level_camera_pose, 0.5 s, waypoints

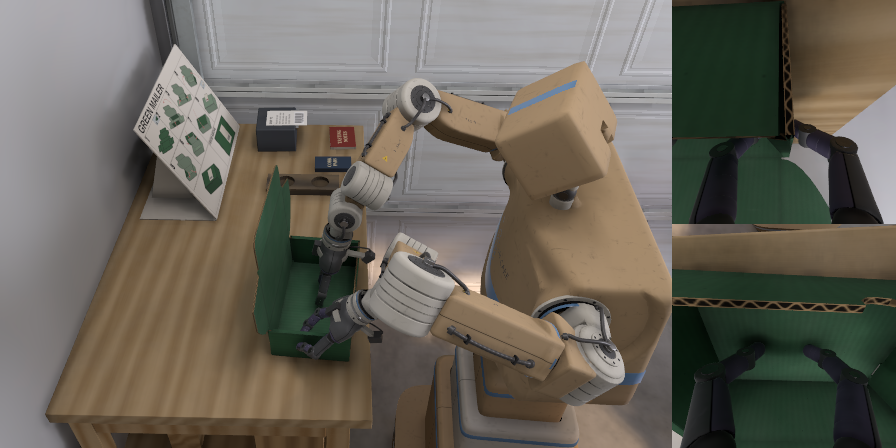R -26 985 881, -21 98 1, -9 -1 -100, 44, tips 0 -30 146, 0 30 146. L -57 955 719, -69 72 8, -10 2 -99, 13, tips 0 11 143, 0 -18 144. Base. Camera 1825, 1 67 74, 100 -1 0
R494746470479598501491499400044t500500500i500500500 L486739430431572508490502401013t500500500i500500500 B500500500

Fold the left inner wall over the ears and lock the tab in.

R493748470479598501491499400049t500496501i500501501 L485738428431572506491500400000t500485493i500531485
